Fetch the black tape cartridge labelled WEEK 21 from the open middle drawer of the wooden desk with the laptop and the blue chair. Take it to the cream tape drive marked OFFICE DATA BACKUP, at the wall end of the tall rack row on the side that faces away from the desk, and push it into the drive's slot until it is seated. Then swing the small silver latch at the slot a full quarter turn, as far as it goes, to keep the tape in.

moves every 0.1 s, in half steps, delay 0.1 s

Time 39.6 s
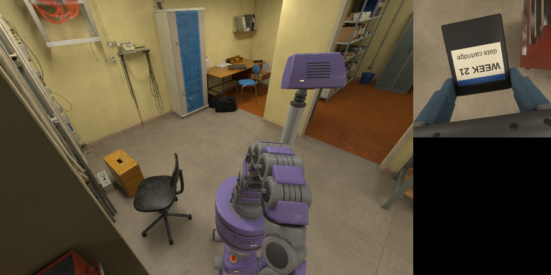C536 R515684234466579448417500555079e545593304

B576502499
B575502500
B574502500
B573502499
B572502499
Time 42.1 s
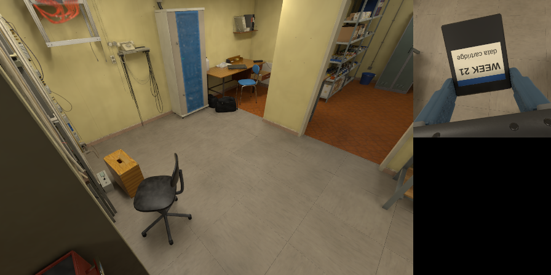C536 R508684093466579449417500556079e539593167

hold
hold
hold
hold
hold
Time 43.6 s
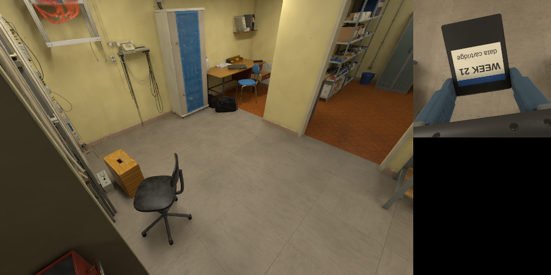C536 R495684077462579452422500562079e533593150

B545500472
B549500470
B552500468
B555499466
B559499464
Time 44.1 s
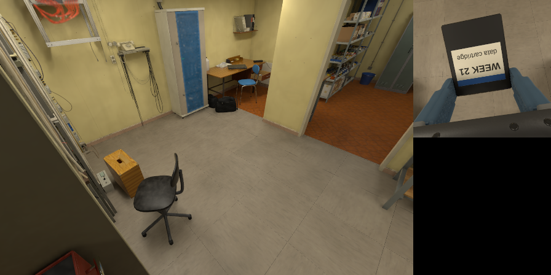C536 R475684057457579456429500570079e521593126

B562499462
B564499460
B567499458
B569499457
B571499456
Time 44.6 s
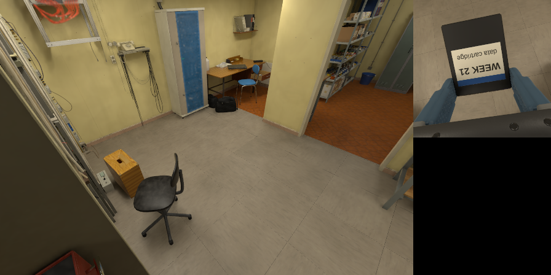C536 R445684035451579463440500580079e501593097

B572499455
B574499454
B575499454
B576498453
B576498453
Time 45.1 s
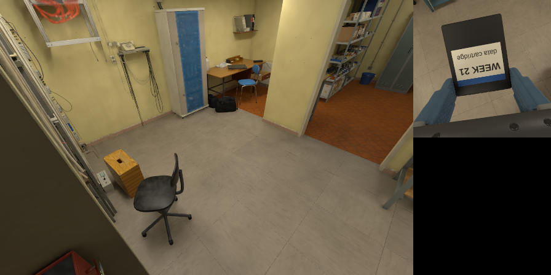C536 R406684015445579472455500589079e472593067

B576498453
B576499453
B576499453
B575499453
B574498454
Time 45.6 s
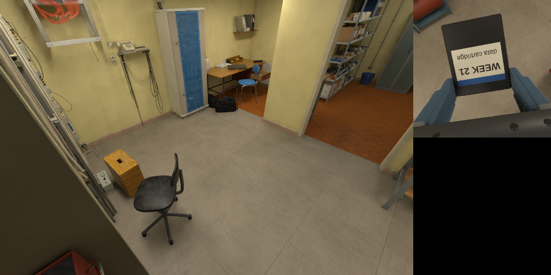C536 R363684001441579482471500596079e437593041

B572498455
B571499456
B569499457
B567499458
B565499460
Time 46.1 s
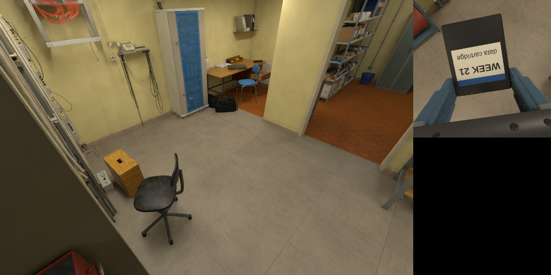C536 R321684000439579492487500599079e401592023

B562499461
B559499463
B556500465
B553500467
B550500469
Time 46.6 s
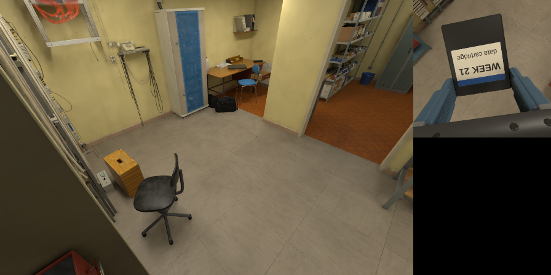C536 R286684000438579501501500600079e368592012

B546500472
B542500475
B538500477
B533500479
B529500482
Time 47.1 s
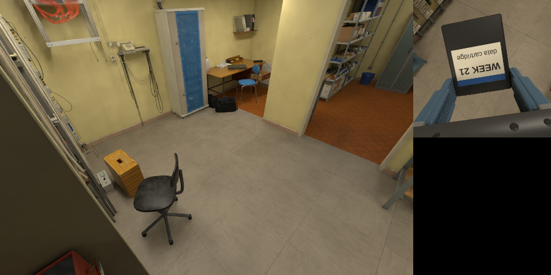C536 R261684000439579507511500599079e343592007

B525500484
B520500487
B515500490
B511500494
B506500496
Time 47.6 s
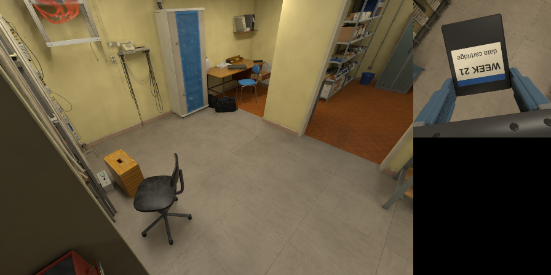C536 R249684003439579510516500599079e329593006

B503500498
B503501498
B507501496
B512500492
B518500489
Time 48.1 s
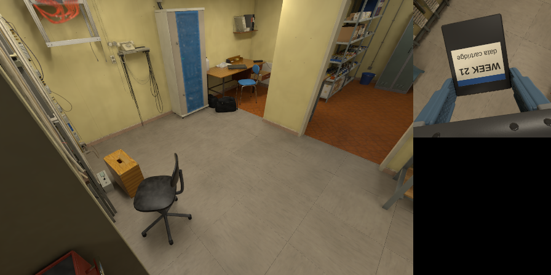C536 R246684004439579511517500598079e326593005

B522500486
B527500483
B531500480
B535500477
B539500475
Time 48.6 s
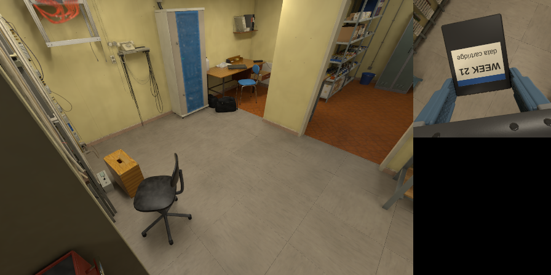C536 R231684009440579514523500597079e313593005

B543500473
B547500470
B551500467
B554500465
B557499464
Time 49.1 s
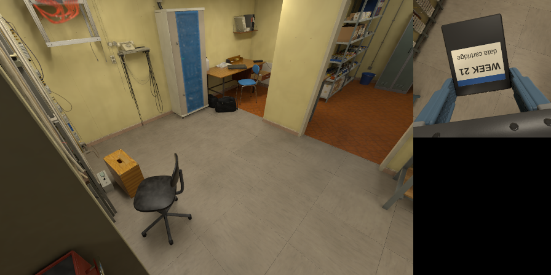C536 R206684019442579521534500594079e288593006

B560499462
B563499460
B566499458
B568499456
B570499455
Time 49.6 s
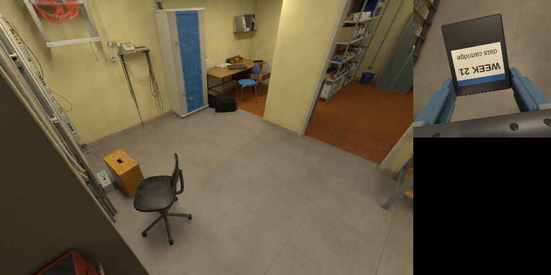C536 R173684037446579529548500588079e253593013

B572499454
B573498453
B574498452
B575498452
B576499451
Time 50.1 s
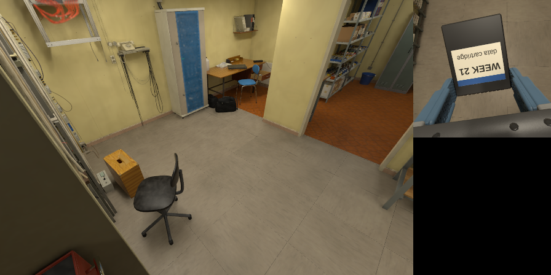C536 R140684065452579538562500578079e215593026

B577499451
B577499451
B576498451
B575498452
B575498452
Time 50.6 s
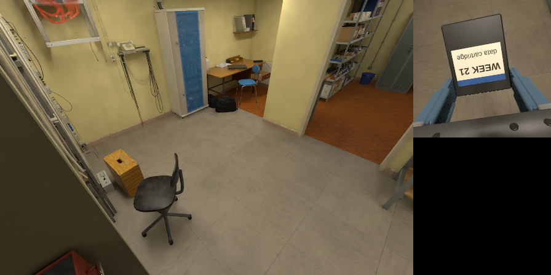C536 R108684103460579547577500564079e170593053

B574499453
B572499454
B570499455
B569498456
B567499457
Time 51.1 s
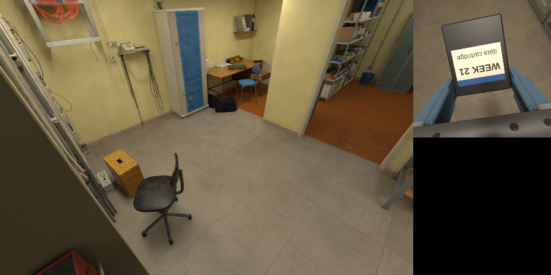C536 R088684136468579553586500551079e145593074

B564499459
B561499460
B559499462
B556500464
B552500467
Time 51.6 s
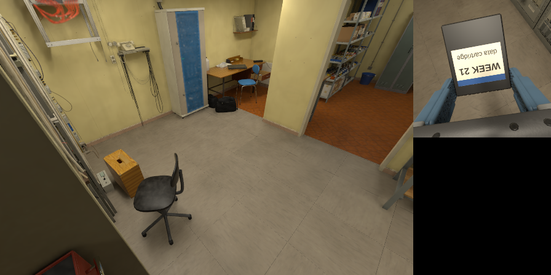C536 R075684171476579557592500538079e121593102

B548500469
B544500472
B541500474
B537500476
B532500479
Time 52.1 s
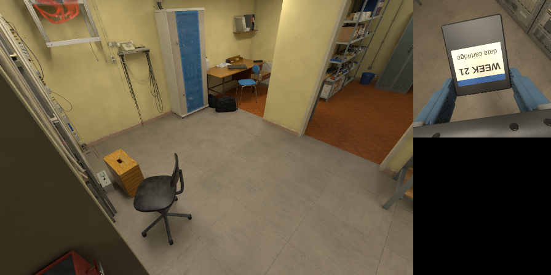C536 R069684197483579559596500528079e106593124

B528500482
B524500485
B519500488
B514500491
B510500493
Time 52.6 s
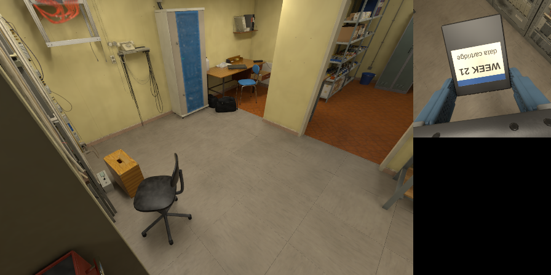C536 R066684212486579560598500522079e099593138

B506500496
hold
B503500500
B506500500
B510500499
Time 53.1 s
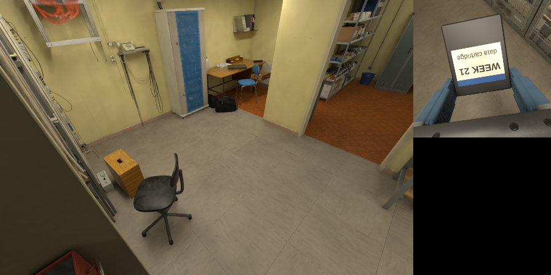C536 R066684215487579560598500521079e097593141

B514501498
B517501498
B521501498
B524501498
B528501497
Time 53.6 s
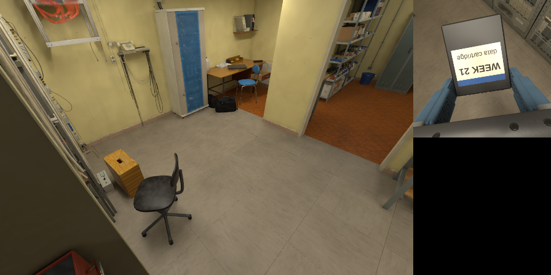C536 R061684222487579560598500520079e092593147

B531501497
B534501497
B537501496
B540501495
B543501495
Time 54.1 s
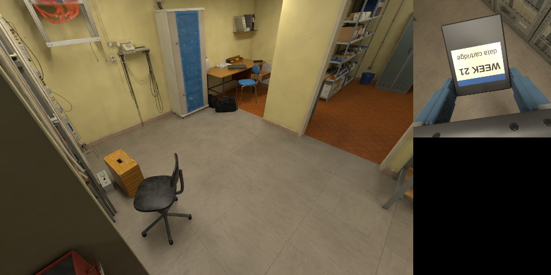C536 R050684236488579561598500519079e081593160

B546501496
B549501495
B552502495
B555502494
B557502494
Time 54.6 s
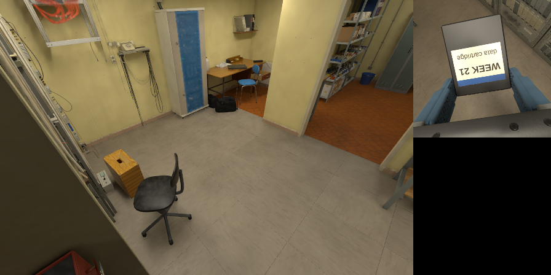C536 R033684259489579561599500517079e061593184

B559501494
B561501494
B564502493
B566502493
B567502493
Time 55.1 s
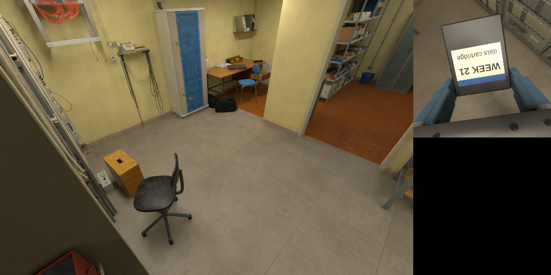C536 R014684286491579561599500515079e041593211

B569502493
B571502493
B572502493
B573502492
B574502492
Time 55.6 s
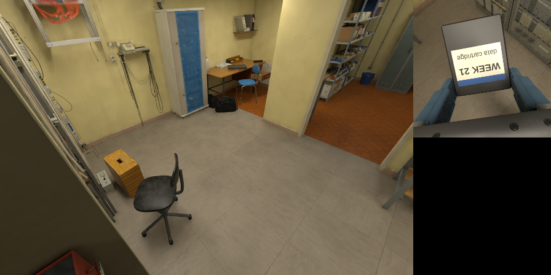C536 R000684315492579561599500512079e023593235

B575502492
B576502492
B577502492
B578502492
B578502492
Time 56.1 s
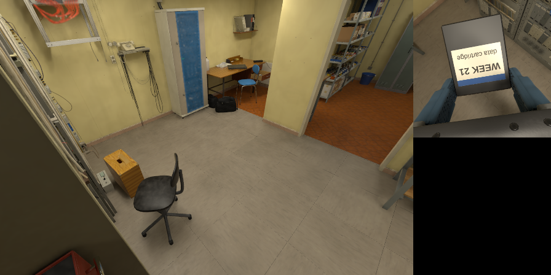C536 R000684349494579561600500509079e000593269

B577502492
B577502492
B577502492
B577502492
B577502492
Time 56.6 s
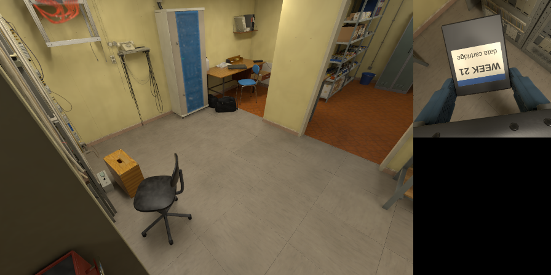C536 R000684385496579561600500506079e000593304

B576502492
B575502493
B574502493
B573502492
B572502492
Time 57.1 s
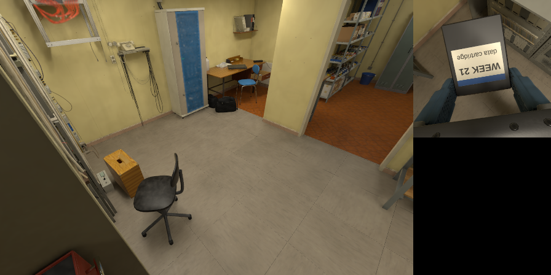C536 R000684420498579562600500503079e000593338

B570502493
B568502493
B567502493
B565502493
B563502494
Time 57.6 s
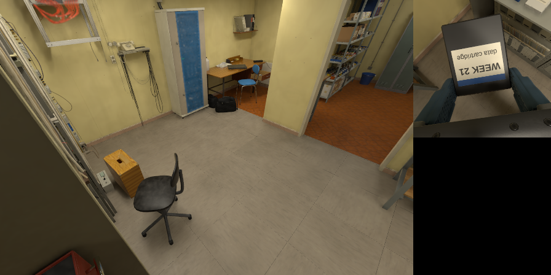C536 R000684452499579562600500501079e000593371

B561502494
B559502494
B556501494
B553501494
B551501495
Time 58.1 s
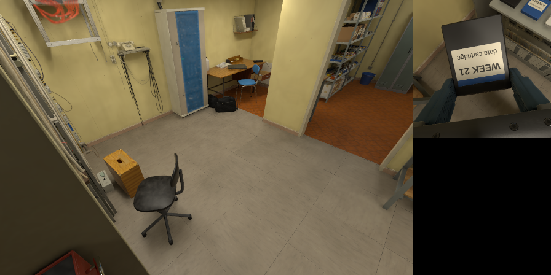C536 R000684481501579562600500498079e000593399

B548502495
B545502495
B542501495
B540501496
B537501497
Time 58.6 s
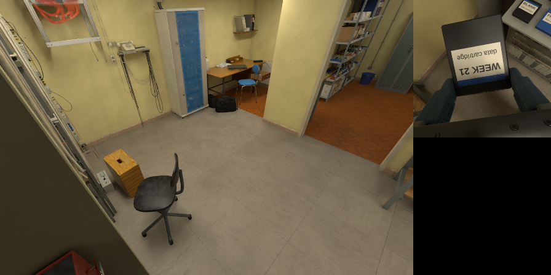C536 R000684503502579562600500497079e000593422

B533501497
B530501497
B526501497
B523501497
B520501498
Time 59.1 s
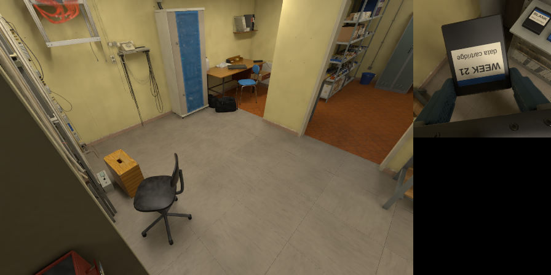C536 R000684518503579561600500495079e000593438

B517500499
B513500499
B509500499
B505500499
hold
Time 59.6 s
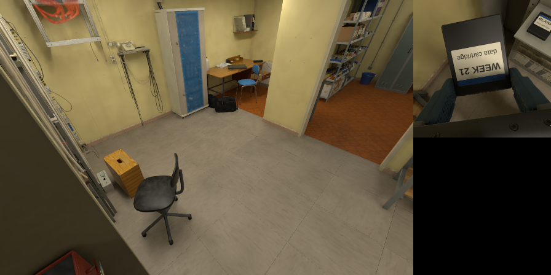C536 R000684525503579562600500495079e000593445

hold
hold
hold
R509494511504506498500
R515488526508512497500
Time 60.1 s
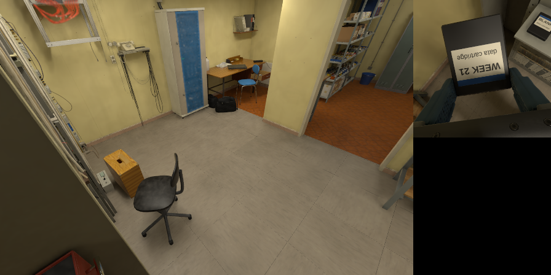C536 R000684525503579562600500494079e000593446

R521484543513518493500
R526482551517524492500
R530480556519526490500e453530521
R532478558519528490500e457534525
R533476560521528490500
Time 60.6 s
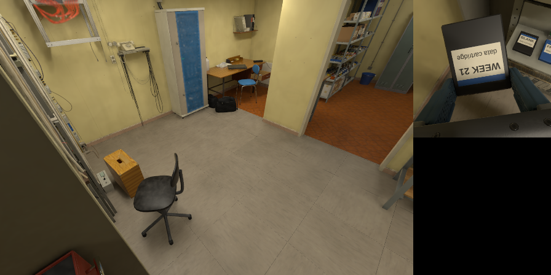C536 R000680539524568569596495472079e000599451

R531478560521528490500
R532478558521526490500
R532476558521526490500
R532478556519528492500
R532476556519528492500
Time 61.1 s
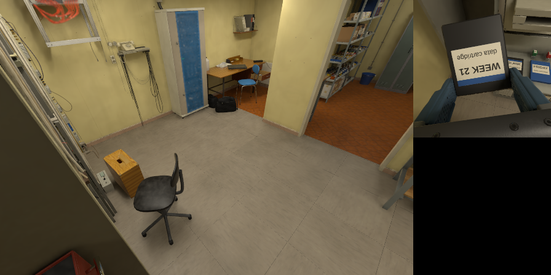C536 R000675554545555571586494450079e000608458

R534478556519528490500
R532476556521526488500
R528478552519524490500
R525478545517522492500
R520484535513518493500
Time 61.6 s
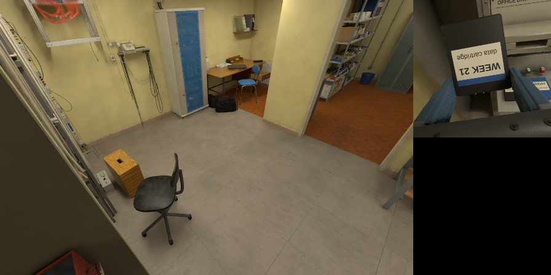C536 R000670568565540565571498430079e000619473

R515486524511512495500
R511492509
hold
hold
hold
